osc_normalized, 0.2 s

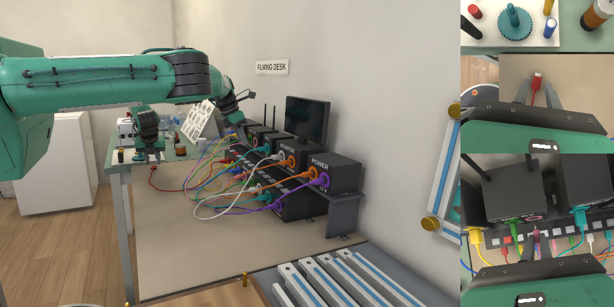R 745 73 155, 42 0 -91, -1 -100 0, 12. L 438 306 37, 8 42 -90, 98 -19 0, 34. Camera 360 -805 400, 34 89 -29, 94 -35 1

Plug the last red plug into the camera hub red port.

[0.018, -0.002, 0.005, 0.000, 0.000, 0.000, 1.00, 0.003, -0.002, -0.007, -0.001, 0.001, -0.014, 0.39]
